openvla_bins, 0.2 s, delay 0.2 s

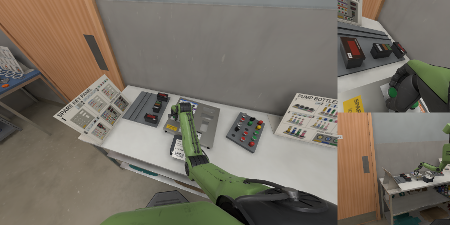R 44 32 816, 0 65 76, -25 -74 63, 28, tips 15 25 124, 24 68 125, 6 69 126, -10 43 56. Base. Camera 721, 0 -65 -76

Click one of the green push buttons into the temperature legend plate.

129 126 126 128 129 129 46 128 128 128 128 127 128 128 126 128 128 128 128 128 128 128
